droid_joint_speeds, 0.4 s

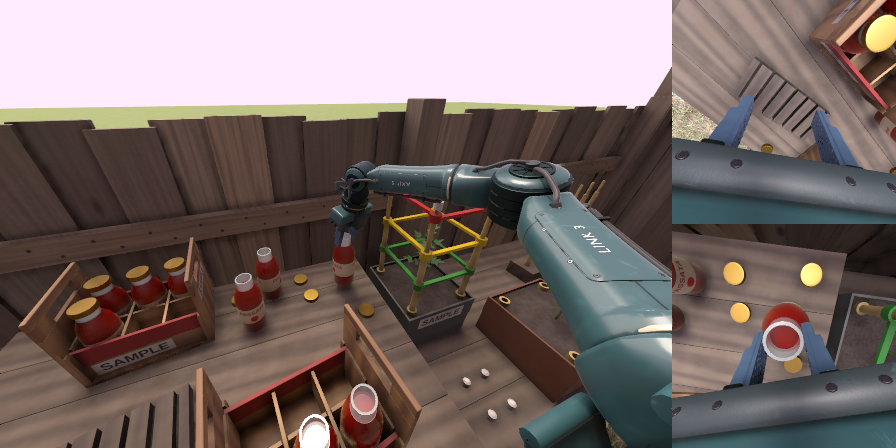R joints 102 35 -110 69 -79 68 11, 624 -235 194, 23 9 -97, 35 -94 0, 39. L joints 130 68 -122 96 -75 94 60, 440 402 283, 0 -1 -100, 58 -81 0, 66. Torso joints 411. Base. Camera 116 -30 564, 82 -29 -50, -33 -94 0

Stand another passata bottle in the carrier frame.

[0.38, -0.08, 0.11, -0.18, 0.20, 0.46, -0.10, 0.99, -0.01, 0.00, 0.00, 0.00, 0.00, -0.01, 0.00, 0.40, 0.004, 0.000, 0.000, 0.000]
